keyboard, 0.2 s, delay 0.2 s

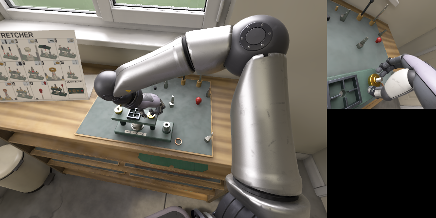R -43 422 319, 0 100 0, 91 0 41, 31, tips 13 18 105, 20 61 105, 5 62 105, -8 34 55. Base. Head -20 51. Camera 1349, 0 78 63, 100 0 0

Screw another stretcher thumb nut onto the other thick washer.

> s1 q23 x1
